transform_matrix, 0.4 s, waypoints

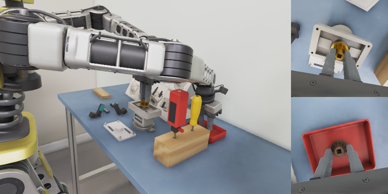R 627 -201 884, 26 3 -97, 11 -99 0, 30. L 437 -40 973, 0 0 -100, 22 -98 0, 17. Base. Camera 46 -682 1256, 49 80 -35, 86 -50 6
right matrix: 0.960 0.112 0.258 0.627 0.109 -0.994 0.026 -0.201 0.259 0.003 -0.966 0.884; gripper: 0.030
left matrix: 0.977 0.215 0.003 0.437 0.215 -0.977 0.001 -0.040 0.003 -0.001 -1.000 0.973; gripper: 0.017
base: 0.000 0.000 0.000

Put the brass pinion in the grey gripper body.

right matrix: 0.960 0.112 0.258 0.627 0.109 -0.994 0.026 -0.201 0.259 0.003 -0.966 0.885
left matrix: 0.977 0.215 0.002 0.437 0.215 -0.977 0.002 -0.040 0.002 -0.001 -1.000 0.966; gripper: 0.000
